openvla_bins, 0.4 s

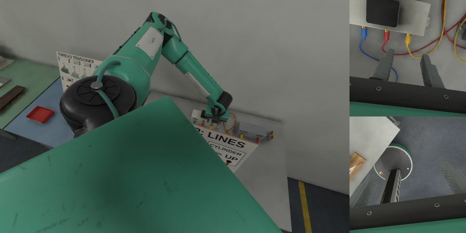R 531 220 153, 0 56 83, 54 69 -47, 110. L 214 27 840, 6 43 90, 95 26 -18, 45. Base. Head 57 56. Camera 847, 0 -56 -83

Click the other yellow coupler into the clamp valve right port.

128 128 128 128 128 128 255 128 115 109 128 128 128 105 128 128 128 128 128
